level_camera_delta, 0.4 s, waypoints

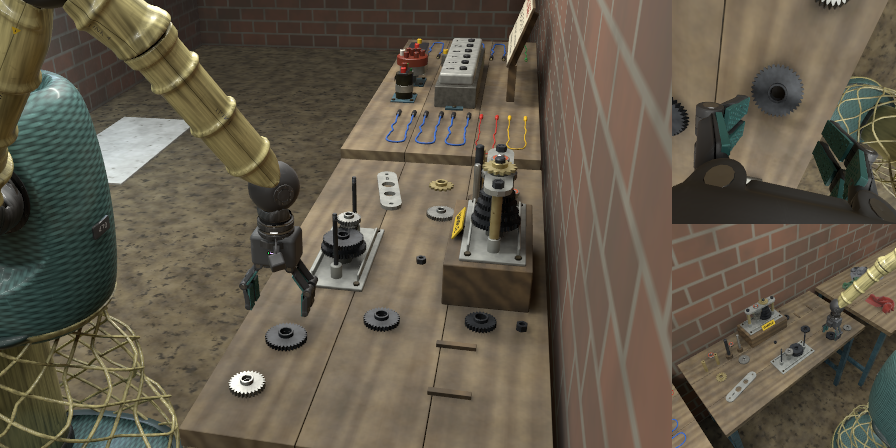R -121 726 1150, -2 100 2, -98 -2 22, 91. Base. Camera 784, -1 44 90, 100 3 0

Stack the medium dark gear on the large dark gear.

R510518467499500500500 B500500500
